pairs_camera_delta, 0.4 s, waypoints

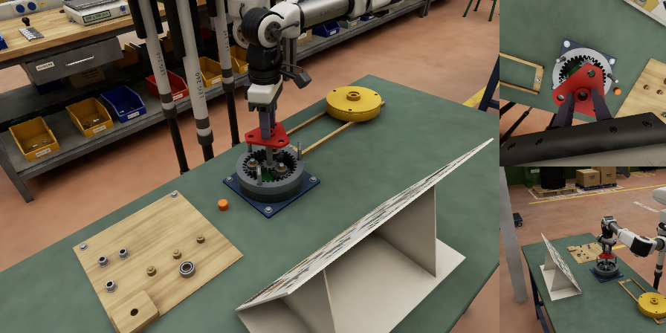R 42 -86 783, 8 79 61, -30 61 -74, 32. Base. Camera 591, -8 -77 -63

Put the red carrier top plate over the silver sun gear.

position x=+2 y=+15 z=+12 grip=-14 | base forward=+0 left=+0 turn_left=+0.0
